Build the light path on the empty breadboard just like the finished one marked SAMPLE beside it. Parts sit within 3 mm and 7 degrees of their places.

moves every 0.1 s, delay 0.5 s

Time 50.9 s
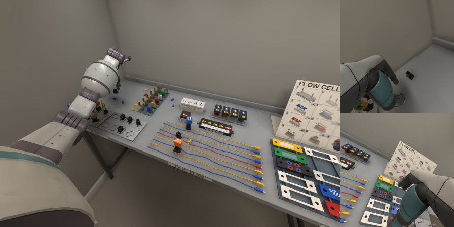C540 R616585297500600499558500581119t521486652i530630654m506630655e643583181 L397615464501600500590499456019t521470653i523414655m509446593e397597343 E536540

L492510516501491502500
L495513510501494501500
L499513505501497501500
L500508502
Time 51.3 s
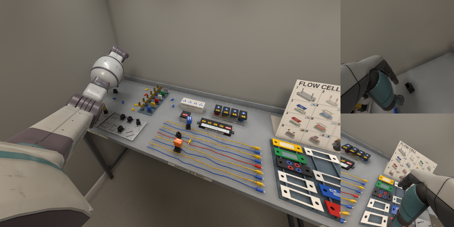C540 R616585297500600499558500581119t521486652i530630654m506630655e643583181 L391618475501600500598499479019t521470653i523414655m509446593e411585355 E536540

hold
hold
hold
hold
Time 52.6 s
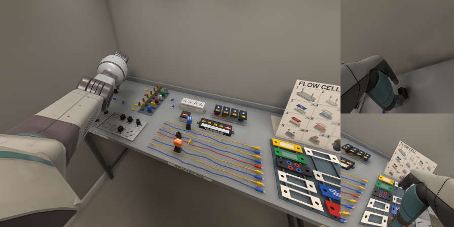C540 R616585297500600499558500581119t521486652i530630654m506630655e643583181 L388627481499600500600501491019t521470653i523414655m509446593e425570363 E536540

Lt500496500i501506500
L500499500t500498499i500503499m500500499
L500494500t501494498i501506497m500500497
L500486499t501491498i501509497m500501496
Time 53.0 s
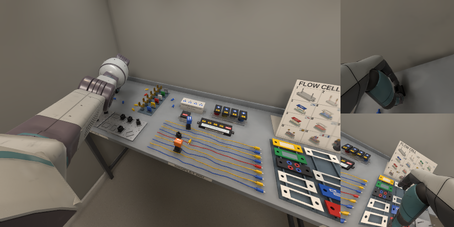C540 R616585297500600499558500581119t521486652i530630654m506630655e643583181 L388632481499600500600501491012t521465653i523420655m509446593e426570363 E536540

L501474496500502500500t501491498m500500496
L503465491500504499500t501491498m500500496
L504464485501508499500m500500496
L505467479501511499500m500500496
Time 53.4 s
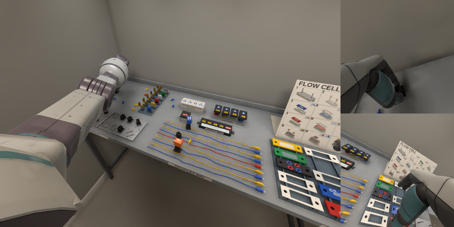C540 R616585297500600499558500581119t521486652i530630654m506630655e643583181 L388632481499600500600501491009t521464653i524423656m509446593e426570363 E536540

L506471475500513499500
L507475471500515499500m500500496e459523475
L509479467500517499500e461525472
L510483464500519499500m500500496e465525470
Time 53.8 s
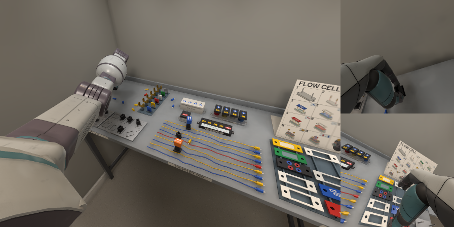C540 R616585297500600499558500581119t521486652i530630654m506630655e643583181 L388622479499600501599501489008t522464653i524424655m509446588e420576360 E536540

L510486462500521498500
L510489461500521498500
L510492459500522498500m500499498
L511494457500523498500
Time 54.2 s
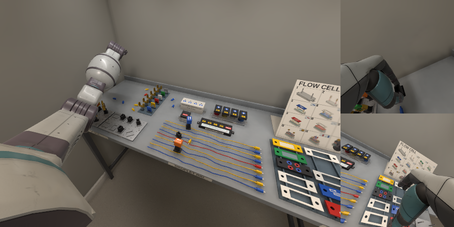C540 R616585297500600499558500581119t521486652i530630654m506630655e643583181 L391609470500600503596501471008t522463653i524424655m509446584e404589350 E536540

L512496455500524498500
L513498451500526498500
L514499448500528497500
L514501447500529497500
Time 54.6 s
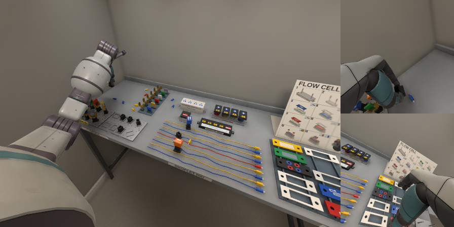C540 R616585297500600500558500581119t521486652i530630654m506630655e643583181 L396603454501600504583501444008t522463653i524424655m509446580e388599337 E536540

L514504448499529497500
L514507448499529497500
L515509449499528497500
L514513450499528497500
